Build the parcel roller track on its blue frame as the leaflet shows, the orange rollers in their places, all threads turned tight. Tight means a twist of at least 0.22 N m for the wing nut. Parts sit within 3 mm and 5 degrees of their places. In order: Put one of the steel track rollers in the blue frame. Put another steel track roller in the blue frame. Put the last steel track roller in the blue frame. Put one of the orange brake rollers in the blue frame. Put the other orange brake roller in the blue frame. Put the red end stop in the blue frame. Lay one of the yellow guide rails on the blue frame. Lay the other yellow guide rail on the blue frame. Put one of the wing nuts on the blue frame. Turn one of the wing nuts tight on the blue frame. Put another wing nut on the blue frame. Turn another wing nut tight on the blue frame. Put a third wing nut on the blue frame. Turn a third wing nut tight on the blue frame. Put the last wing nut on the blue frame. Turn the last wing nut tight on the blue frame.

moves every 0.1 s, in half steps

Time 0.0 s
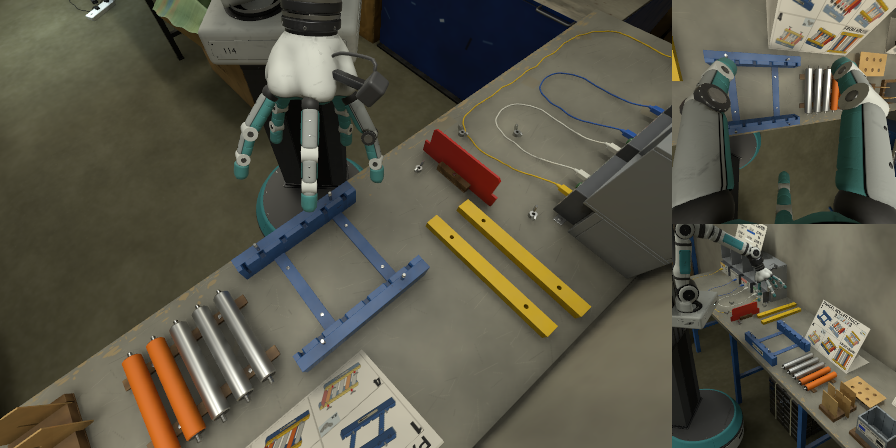C564 R485584316489591460403499525158t500410647i585472647m553573647r447573647l415472647e453479422

R498498502
Ri502499499l498499499
Ri510497495l490497495
Ri519494489l481494489
Ri518494489l482494489
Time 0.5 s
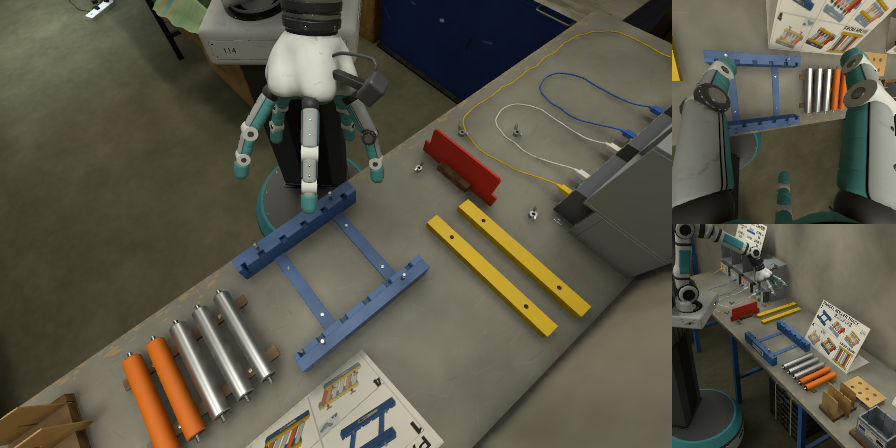C564 R485584316489591460403499525158t500410647i598468640m553573647r447573647l402468640e453479422

Ri516495489l484495489
Ri512496491l488496491
hold
hold
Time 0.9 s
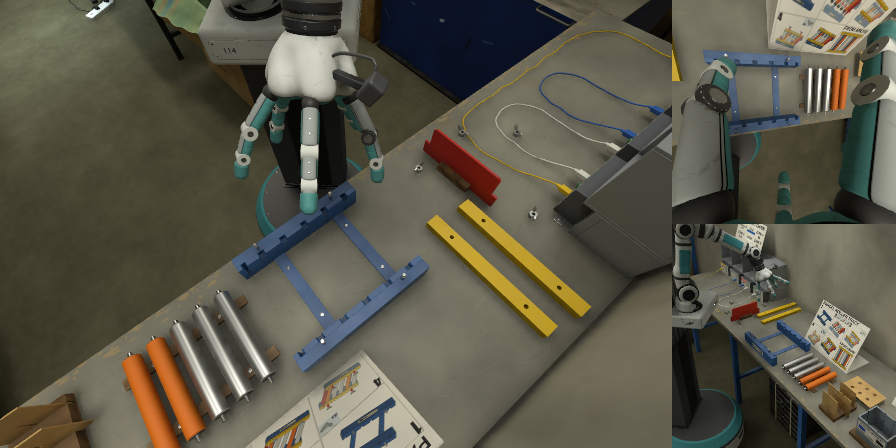C564 R485584316489591460403499525158t500410647i613463629m553573647r447573647l387463629e453479422

R498500502500498500500
R494504498502492504500t500504500m498497500r502497500
R490508495503486508500t500507500m496494500r504494500
R489512491503478510500t500510500m494492500r506492500
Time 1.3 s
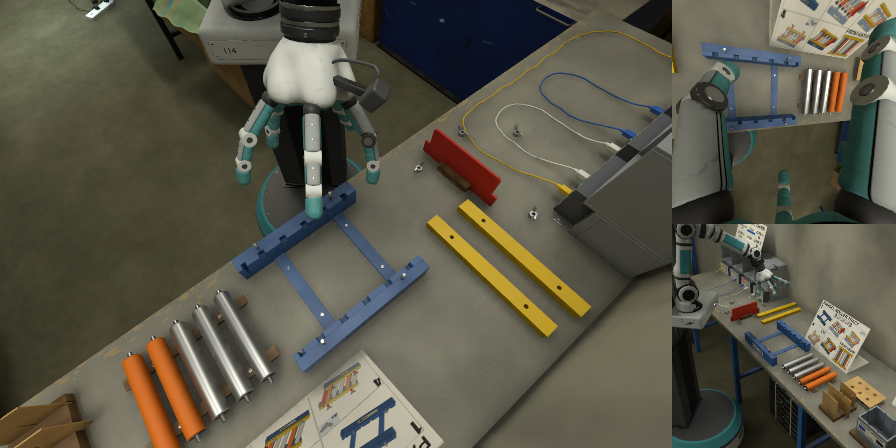C564 R484585315488591461402494517153t500416647i613463629m550568647r450568647l387463629e453480421

R485516489505470512500t500510500m494492500r506492500
R483518489505466514500t500509500m494492500r506492500
R485518489505466516500t500507500m494491500r506491500
R485518489507468517500t500505500m494491500r506491500
